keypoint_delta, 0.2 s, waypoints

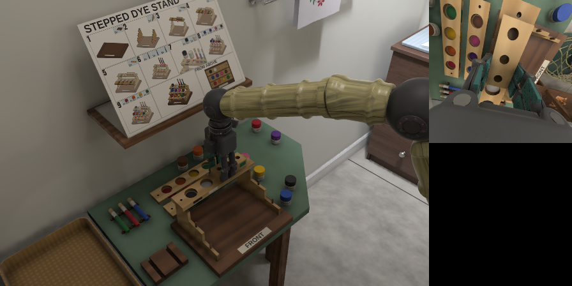R -12 811 871, 0 100 0, 65 0 -76, 42. Base. Camera 976, -3 63 77, 100 4 0

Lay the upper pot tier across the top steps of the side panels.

R500506500506500493493500508 B500500500
